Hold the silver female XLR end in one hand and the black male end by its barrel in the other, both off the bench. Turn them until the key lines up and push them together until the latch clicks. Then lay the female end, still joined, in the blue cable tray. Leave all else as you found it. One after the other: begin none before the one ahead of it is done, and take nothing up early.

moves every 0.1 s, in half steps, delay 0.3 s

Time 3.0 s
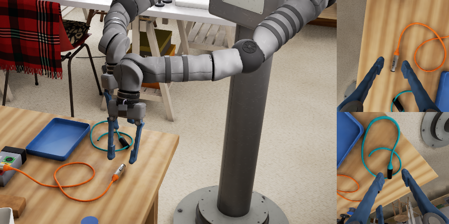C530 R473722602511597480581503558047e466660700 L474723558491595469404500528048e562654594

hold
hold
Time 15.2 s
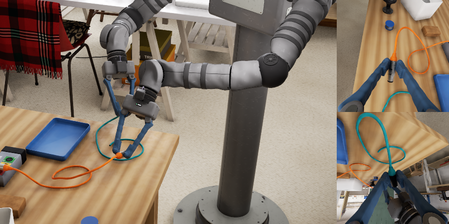C530 R474711603517569429594511533017e470680731 L474715555464571439409488539017e580659583

R502492491495496509500 L502474540559502525500
R502492491495496509500 L500472538559502525500
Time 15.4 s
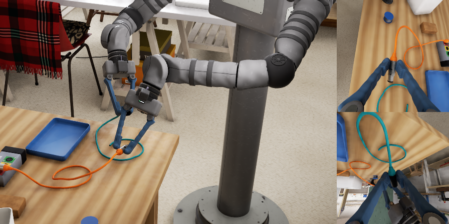C530 R474710602516568428593514534017e470680731 L474713558460577451410476536017e584658580

R502492491495496509500 L501472537558500526500
R504492490496494510500 L501472537556500525500
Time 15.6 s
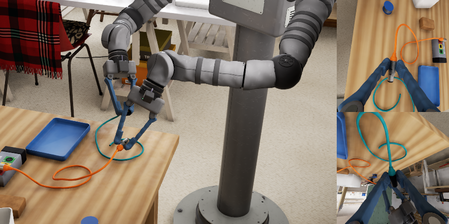C530 R474709601516567428592517536017e470680730 L475712561454581464412465532017e588657577

R504492490496494510500 L503474535555500523500
L502478524539500517500
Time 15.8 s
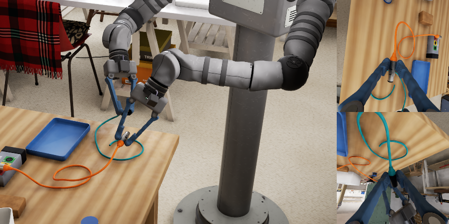C530 R474709600515566427591520537017e471680730 L475710565448583478415454525017e592657576

R500496497497498503500
R500498500
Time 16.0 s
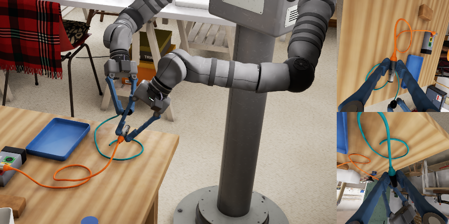C530 R475708600514566426590522538017e471680730 L475707568443581491419444517017e596658575

hold
hold
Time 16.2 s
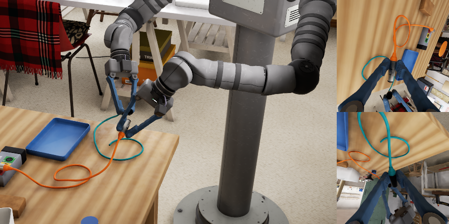C530 R475707599514566426589525539017e470680729 L475705570438578502422438509017e599659574

R503500497508508486500 L499496499489496515500
R504498493517516470500 L497490497478494529500
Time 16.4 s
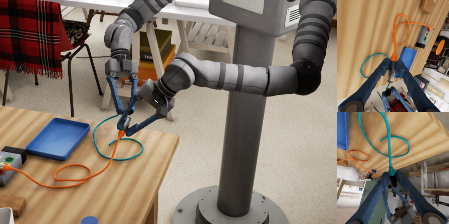C530 R475707599514565425589526539017e470680730 L475705571437577504423437507017e600659574

R507496490522522458500 L498486496469490542500
R510496490526524454500 L497480494466490548500
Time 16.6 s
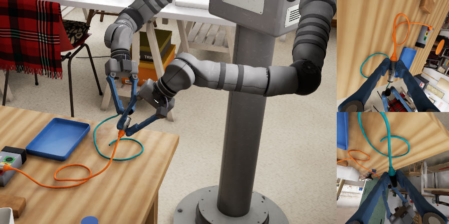C530 R475707599514565425589526539017e471680730 L475705571437577505423437507017e600659574

R508496491526524454500 L497480497467490551500
R510496490528524452500 L499478499467490551500
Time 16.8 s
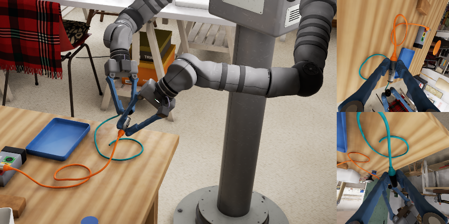C530 R475707599516567427591518536017e471680728 L475704571432574500427433509017e602661574

R508496488528524452500 L500478500465490549500
R509496487528524452500 L499478501465488549500
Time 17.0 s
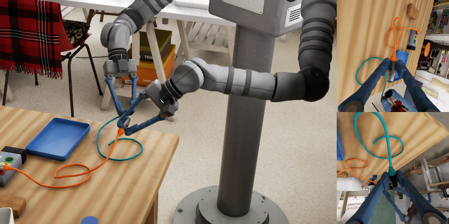C530 R476707598520569431595504531017e470679724 L475703570424564491435425513017e608666576

R508492480526524454500 L500478506465488549500
R509488473525522455500 L505480510466488548500
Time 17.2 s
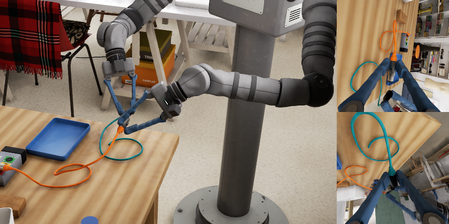C530 R477707597525572435596488524017e470678721 L474701569416552484446418519017e613672579

R506490476517516467500 L507488510476490535500
hold
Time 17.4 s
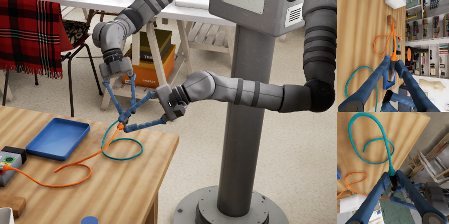C530 R477706596530573439595473516017e471677717 L474699570410538477457414526017e616680584

R501498496503504494500
hold
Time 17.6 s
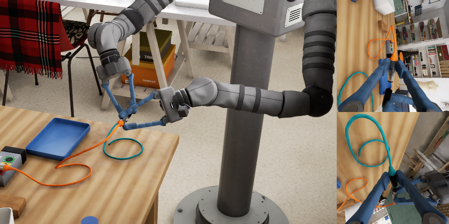C530 R478706594536573442591460507017e471675712 L474697570407523472468411533017e618688593

L500500500499500501500
R500500500
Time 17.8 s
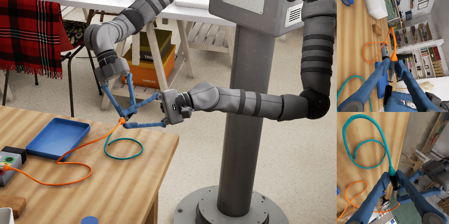C530 R479705592540572443588453502017e472674709 L475697571406515469474411537017e619694600

hold
hold
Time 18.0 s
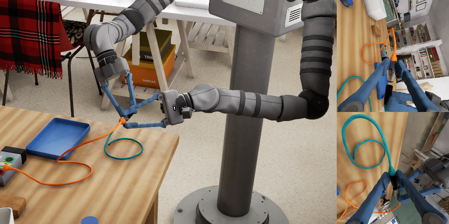C530 R478705592540572443588453502017e472674709 L475697571406513468474411537017e619695601

R498498493496498502500
R497496486493494502500
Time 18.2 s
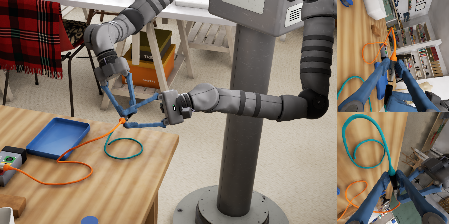C530 R478705592539572443588453501017e472674709 L475697571406513468475411538017e619695601

R495496485
R497496486
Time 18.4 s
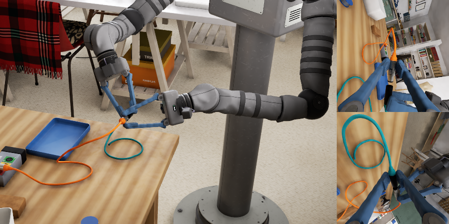C530 R478705592539572443588453501017e472674709 L475697571406513468475411538017e619695601

R498498490499500501500
R498498493
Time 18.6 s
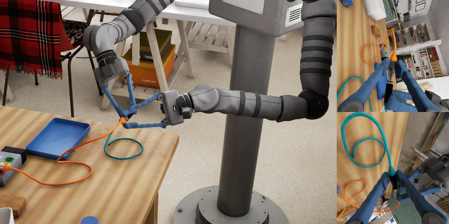C530 R478705591540571442588454504017e472674708 L475697571406513468475411538017e619695601

R498498496
R497498497
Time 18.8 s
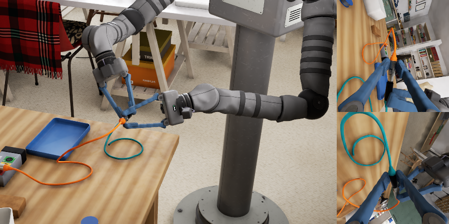C530 R478704590540571442588454505017e472674707 L475697571406513468475411538017e619695601

R496500499
R496500499
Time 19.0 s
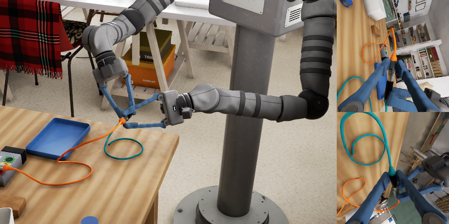C530 R478704589540571442589454505017e472673707 L475697571406513468475411538017e619695601

R497500497
R498498496
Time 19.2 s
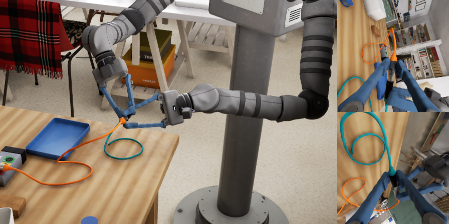C530 R477704589540571442589454505017e472673707 L475697571406513468475411538017e619695601

L501500501
hold
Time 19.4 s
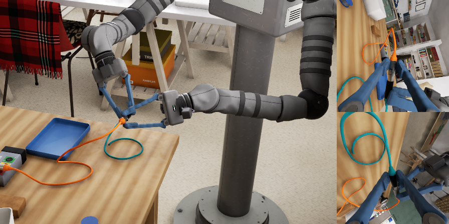C530 R477704589540571442589454505017e472673706 L475697571406513468475411538017e619695601

hold
R500498497498498496500
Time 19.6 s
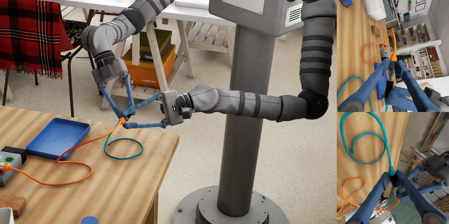C530 R477704588540571442589454505017e472673706 L475697571406513468475411538017e619695601

R501498496498496490500 L501500501
R500496494 L500502503
R500496494499500499500
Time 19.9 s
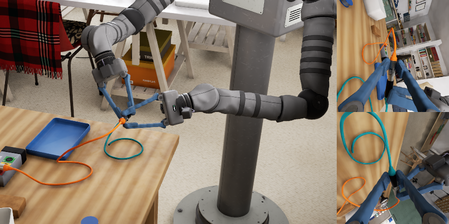C530 R477704588540571442589454505017e472673706 L475697571406513468475411538017e619695601

R500496494500504508500
R500494494501506514500 L500502506
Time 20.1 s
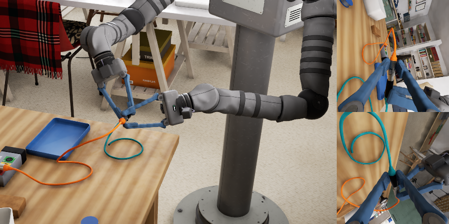C530 R477704588541570442588453506017e472673705 L475697571406513468475411538017e619695601

R501494493501506517500 L500502508
R501494493 L499502507501502499500
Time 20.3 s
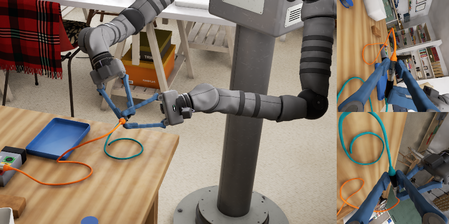C530 R477704588543569442587451507017e472672705 L475697571406513467474411538017e619695602

R500494492499500501500
R498494493497496492500 L499504507
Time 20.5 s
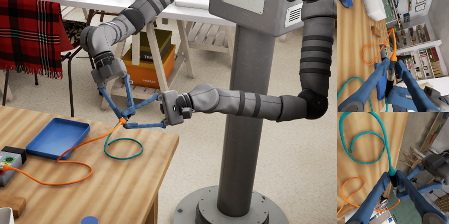C530 R477704588540571442589454505017e472672705 L475697571406513467475411538017e619695602

R500496494 L500504506
hold
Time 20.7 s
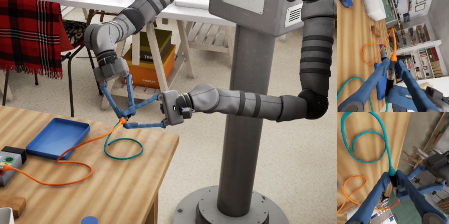C530 R477703587536573442591458503017e472672705 L475697571406513468475411538017e619695602

hold
hold
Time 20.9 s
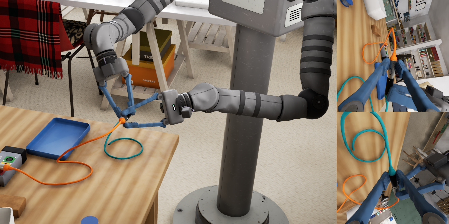C530 R477703587537572442590457504017e472672705 L475697571406513468474411538017e619695601

R500494494 L500504508
R500492492497500500500 L499506510501502501500
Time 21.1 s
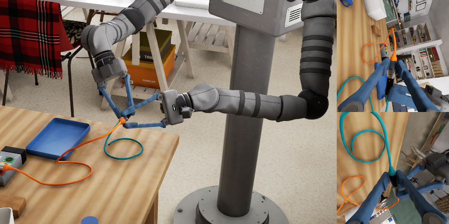C530 R477703587539571442589455505017e472672704 L475697571406513468474411538017e619695601

R500490489 L500506511
R501490487 L499508513
R501488484
R501488484 L499508516501504499500
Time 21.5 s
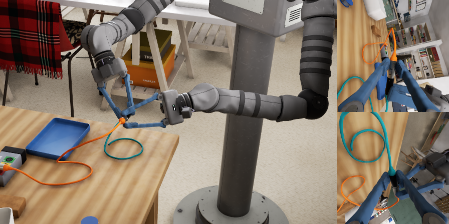C530 R477703587540571442589455505017e472672704 L475697571406513468474411538017e619695601

hold
hold
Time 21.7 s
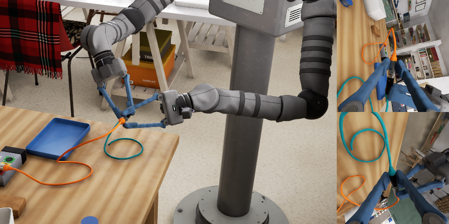C530 R477703587540571442589455505017e472671704 L475697571406513468475411538017e619695602

hold
hold
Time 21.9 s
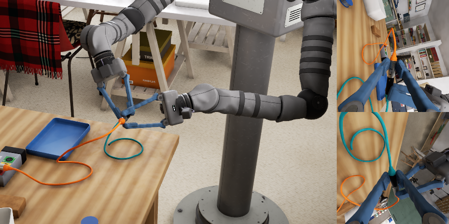C530 R477703586540571442589455505017e472671703 L475697571406513467475411538017e618695602

hold
R501494493 L502504507
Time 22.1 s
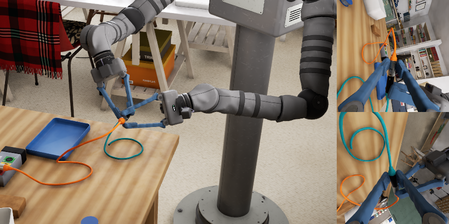C530 R477703586540571442589455505017e472671703 L474697571406513468475411538017e619695601

R501498496499500499500 L503502503500500500500
R501502499 L503500497
R501506501501500499500 L503498494499498499500
R502506504 L502496491497498500500
R502508504 L502494491
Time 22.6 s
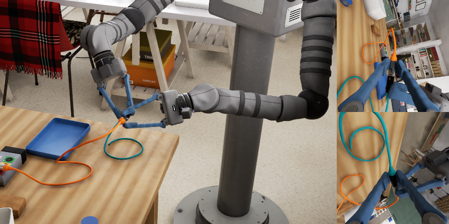C530 R477703585540571442589455505017e472671703 L475697571406513468475411537017e619695601

L502494491
hold
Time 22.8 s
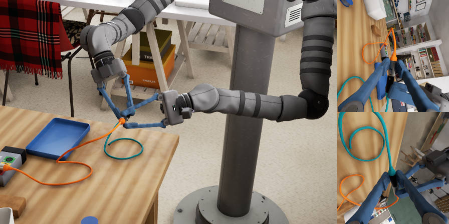C530 R477703585540571442589454506017e472671703 L475697571406513468475411537017e619695601

hold
R499504504 L500496497
R499500501 L500498500501500501519
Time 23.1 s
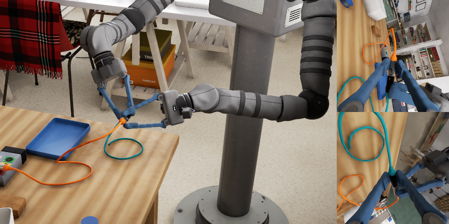C530 R477703585540570441589454506017e473671703 L475697571406513468474411538017e619695601

L499498501
hold
R499500501500500500500
L501500501
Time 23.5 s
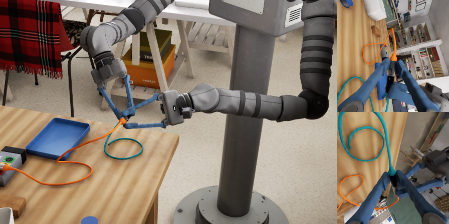C530 R477703585540571442589454506017e473671703 L475697571406513468474411538017e619695601

hold
hold
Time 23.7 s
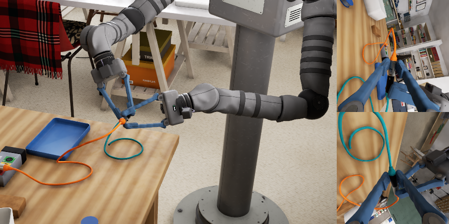C530 R477703585540571442589454505017e472671703 L475697571406513468474411538020e619695601

hold
hold
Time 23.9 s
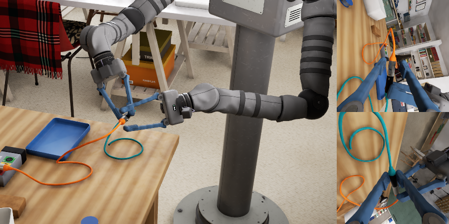C530 R477703585540571442589454505017e472671703 L475697571406513468475411538036e619695601

L503500500
L507500501500500500504
L526496507
R494502503501502501500 L546494515
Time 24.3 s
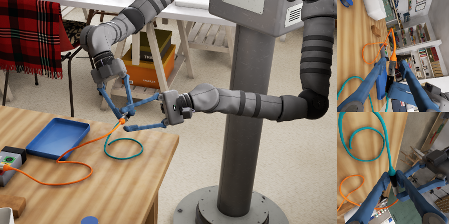C530 R477703585540571442589454505017e472671703 L475697571406513468475411538036e619695601

R464508518510506510500 L565490522
R425516537521512519500 L570490524e568504511
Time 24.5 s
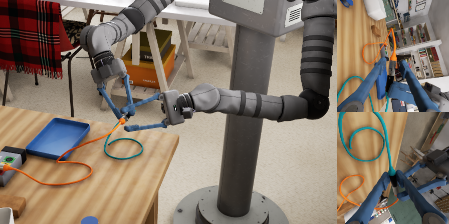C530 R477703585540571442589454505017e472671703 L476697571406513468475411538036e619695601

R396520551529514527500 L552492518e550504511
R385524557532516530500 Le527502509
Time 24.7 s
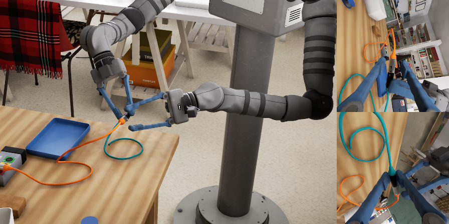C530 R476703586540571442589454505017e472671703 L480696573406513468475411538040e622695601

R382522560534518531500
R381522561534518531500
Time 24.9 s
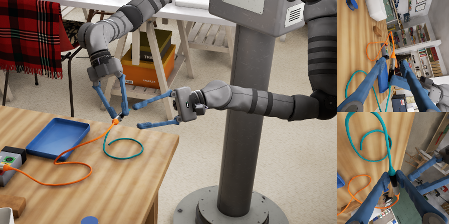C530 R470704589533577445591459499017e470669704 L486695575406513468474411537040e628696602

R385526560532518530500
R388532557531516529500
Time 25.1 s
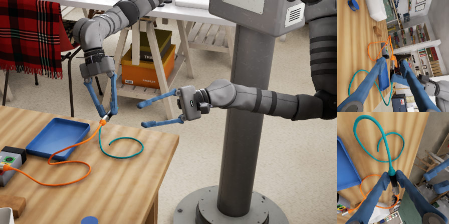C530 R460707593524584452594468491017e467665705 L488695575406513468475411538040e631696603

R399544551525514523500
R408552546521510519500
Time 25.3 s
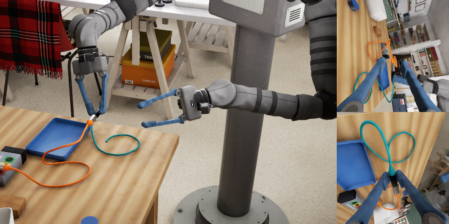C530 R451708598514590459596477484017e464661705 L488695575406513468475411538040e632696603

R417560543516508515500
R425560540513506515500
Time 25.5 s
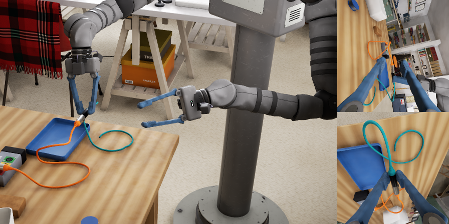C530 R442711603506594466597486478017e463657705 L488695575406513468475411538040e632696603

R447544528
R472524515505504507500
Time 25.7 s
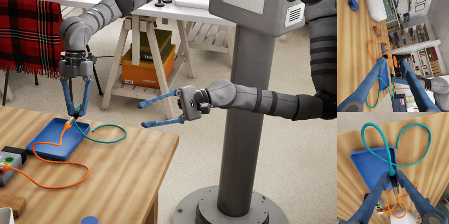C530 R434716607500596472596492475017e462656704 L488695575406513468475411538040e632696603

hold
hold
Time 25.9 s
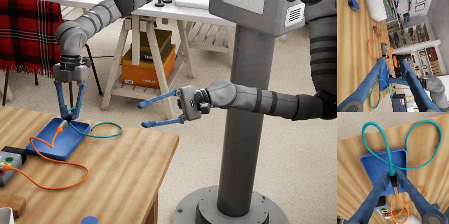C530 R429720609497597475596496473017e463655703 L488695575406513468475411538040e632696603

hold
hold
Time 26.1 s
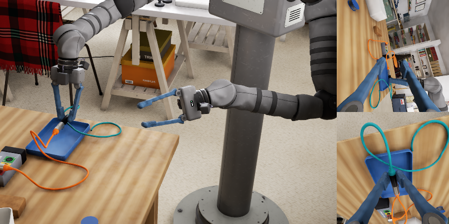C530 R426723611495597476596499472017e463656703 L488695575406513468475411538040e632696603

R481512496
R466526496
R462542494
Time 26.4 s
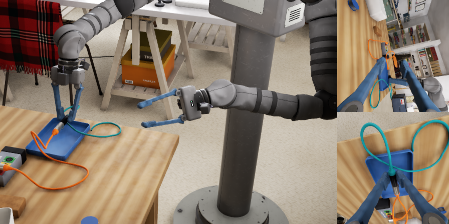C530 R426723611494597477596499472017e463656703 L488695575406513468475411538040e632696603

R469548496
R480544498
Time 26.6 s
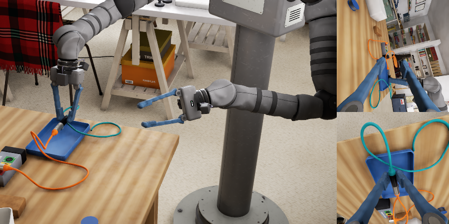C530 R424724611494597477596499472017e463656702 L488695575406513468475411538040e632696603

R490536499500500500516
R494524500
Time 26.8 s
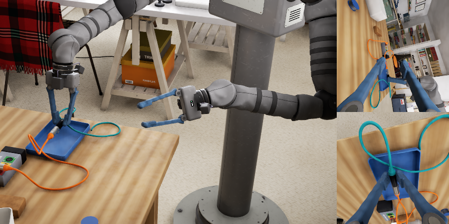C530 R421727610495597477596498472017e465655699 L488695575406513468475411538040e632696603

hold
hold
